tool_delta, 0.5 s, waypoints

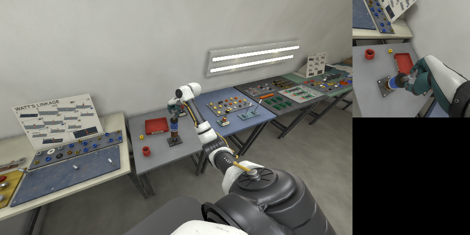R -14 506 574, 1 100 -1, -85 1 53, 19, tips 16 24 124, 15 72 125, 6 44 71, -10 41 63, -21 40 56. Base. Head -32 43. Camera 807, 0 68 73, 100 0 0

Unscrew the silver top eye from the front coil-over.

R501502500499501622499t499500500i500498500m500500502r500499503l500500503 B500500500 E501500
